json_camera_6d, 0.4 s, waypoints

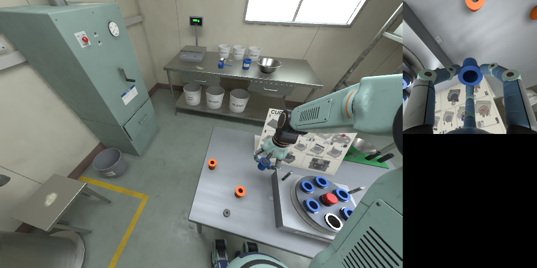R 294 127 616, 0 65 76, -27 -73 63, 41, tips 0 -27 145, 25 15 146, -25 14 146. Base. Camera 706, 0 -66 -75
{"arm": {"position": [0.294, 0.127, 0.616], "rotation": [-0.962, 0.206, -0.180, -0.273, -0.728, 0.629], "gripper": 0.041, "thumb": [0.000, -0.027, 0.145], "index": [0.025, 0.015, 0.146], "middle": [-0.025, 0.014, 0.146]}, "base": [0.000, 0.000, 0.000]}

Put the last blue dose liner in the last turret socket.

{"arm": {"position": [0.386, 0.182, 0.512], "rotation": [-0.960, 0.214, -0.182, -0.281, -0.719, 0.636], "gripper": 0.027, "thumb": [0.000, -0.004, 0.134], "index": [-0.005, -0.001, 0.129], "middle": [0.005, -0.003, 0.129]}, "base": [0.000, 0.000, 0.000]}
